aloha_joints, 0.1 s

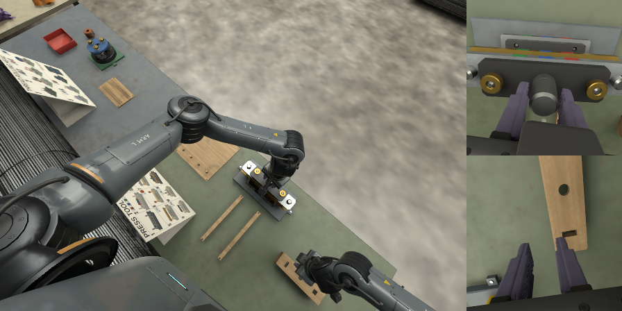R joints 68 52 -122 120 -50 -35 69, 250 -250 132, 0 0 -100, -99 17 0, 29. L joints 67 8 -96 75 -75 -19 139, 445 5 179, 0 0 -100, -28 -96 0, 38. Torso joints 612. Base. Camera 206 31 939, 30 20 -93, 56 -83 0
[1.174, 0.143, -1.675, 1.317, -1.306, -0.338, 2.430, 0.40, 1.183, 0.912, -2.136, 2.096, -0.865, -0.617, 1.196, 0.31, 0.612, 0.000, 0.000, 0.000]

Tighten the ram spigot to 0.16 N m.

[1.174, 0.143, -1.676, 1.317, -1.306, -0.337, 2.429, 0.00, 1.183, 0.912, -2.136, 2.096, -0.865, -0.617, 1.196, 0.31, 0.612, 0.000, 0.000, 0.000]
